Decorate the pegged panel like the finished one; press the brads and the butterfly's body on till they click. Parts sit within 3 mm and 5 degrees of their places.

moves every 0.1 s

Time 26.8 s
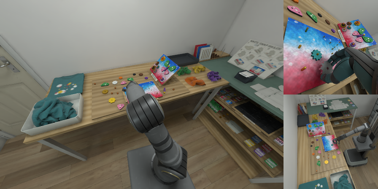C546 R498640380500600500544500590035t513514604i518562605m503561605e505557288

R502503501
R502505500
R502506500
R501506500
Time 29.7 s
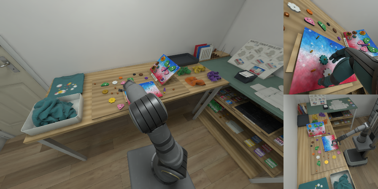C546 R490637380500600500529500596059t513503605i518575605m503575605e507556287

R435502500500465500500
R433505500500466500500
R433506500500469500500
R434507499500472500500
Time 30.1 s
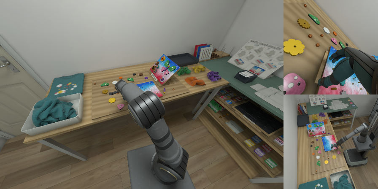C546 R465638380501600500484500599060t513502605i518576605m504576605e506558292

R435508499500474501500
R440510499500478501500
R454512500500484501500
R470514500500490501500
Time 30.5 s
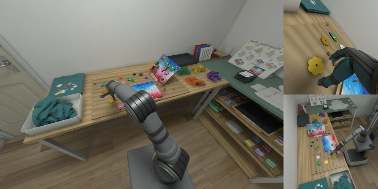C546 R446640379501600500460500592060t513502605i518576605m504576605e501564299

R485510500
hold
R499502500
hold
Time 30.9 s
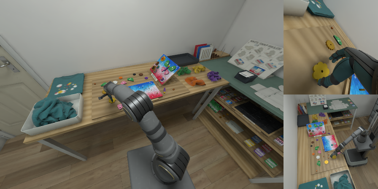C546 R440643379500600500454500589060t513502605i518576605m504576605e499566300

hold
R502503500
R502507500
R502511500
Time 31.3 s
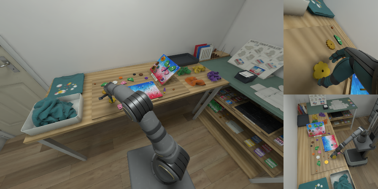C546 R440645379500600500454500589060t513502605i518576605m504576605e499567301

R501512500501499501500
R501512500
R501510500
R501507501500500500500
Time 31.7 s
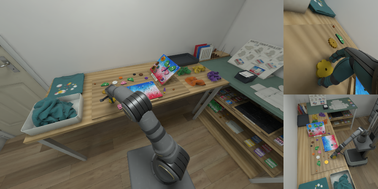C546 R440649379499600501454498589060t513502605i518576605m504576605e498568301

R501504501
hold
hold
Rt500503500i500497500m500497500
Rt500505500i500495500m500495500
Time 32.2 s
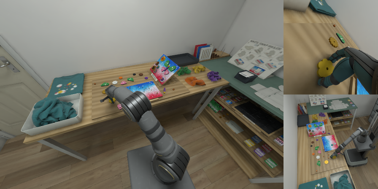C546 R440650379499600501454499589059t513503604i518574605m504575605e498568302

Ri500495500
Rt500505500i500495500m500495500
Rt500505500i500495500m500495500
Rt500501500i500500501m500495500
Ri500499500m499500500
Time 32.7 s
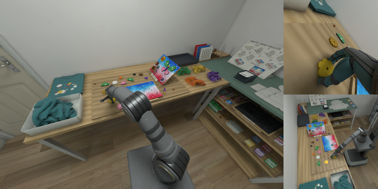C546 R440650380499600501454499589053t513504604i518571606m504569605e498568302

Rt500509500i500495500m500499500
Rt501517499i500489499m500496499
Rt501522498i499487498m500494499
R500499500
R500494501t501522498i499487498m500493499
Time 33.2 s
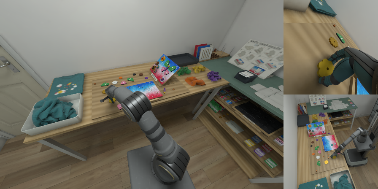C546 R440650379499600501454499589050t513506604i518569605m503569605e498568302

R501486501
R505472504499500500500
R511462509499499500500
R522463520499498500500
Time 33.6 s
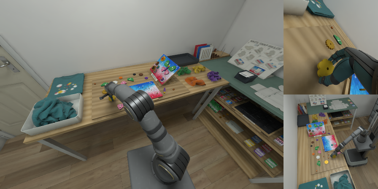C546 R441642381500600501454499589049t512506605i518569605m503568605e501566301

R534473529499496500500
R542485537500495500500
R546495540500495500500
R548500541500495500500
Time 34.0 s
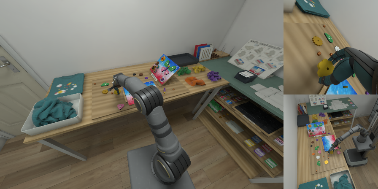C546 R454635392500600500449500586049t512506605i518569605m503568605e510565307

R548501542500496500500
R547500540500497500500
R543501537500497500500
R533504528
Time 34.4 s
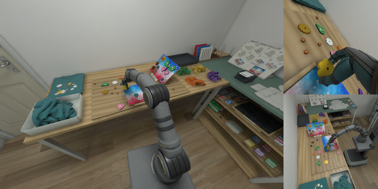C546 R470636405500600500445500584049t512506605i518569605m503568605e518569316

R523507519
R512506510
hold
hold
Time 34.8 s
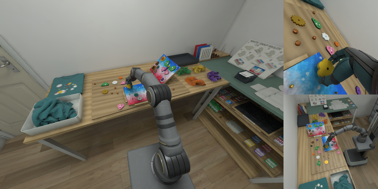C546 R475638410500600500444500583049t512506605i518569605m503568605e520573319

hold
R500500500
R499502500
R498504501
R499505501
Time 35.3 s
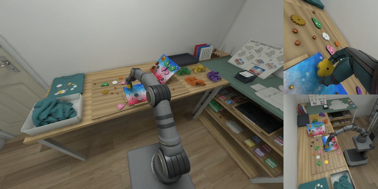C546 R475638411500600500445500583049t512506605i518569605m503568605e520573320

R500506500
R500506500
R500506500
R500506500
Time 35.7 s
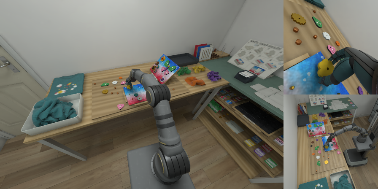C546 R475640411500600500445500583049t512506605i518568605m503568605e520574320

R501508500
R501507501
R501506501
R501506501
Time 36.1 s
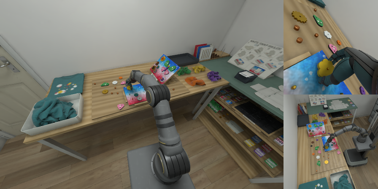C546 R475643411500600500445500583049t513506605i518568605m503568605e520574321

R501506500
R500506500
R500506500
hold
